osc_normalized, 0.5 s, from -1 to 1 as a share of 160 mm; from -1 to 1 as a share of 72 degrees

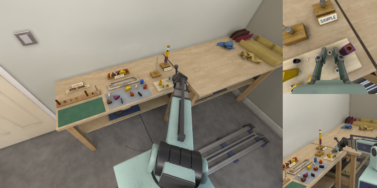R 647 -408 30, 67 -23 -70, -33 -94 0, 22. Camera 24 141 838, 56 -23 -80, -39 -92 0

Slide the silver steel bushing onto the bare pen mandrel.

[0.000, 0.000, -0.002, 0.000, 0.000, 0.000, 0.83]
